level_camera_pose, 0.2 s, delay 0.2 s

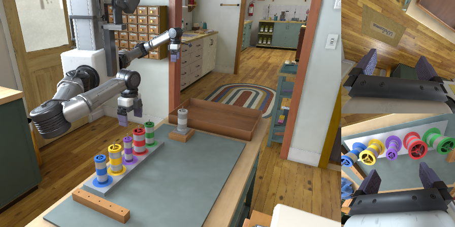R -165 462 1000, 0 100 0, 46 0 89, 94. L 34 378 1817, 0 100 0, -21 0 -98, 94. Base. Camera 1513, 0 40 92, 100 0 0
R459615500500600500546500589094 L509594704500600500479500402094 B500500500

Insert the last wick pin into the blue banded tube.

done
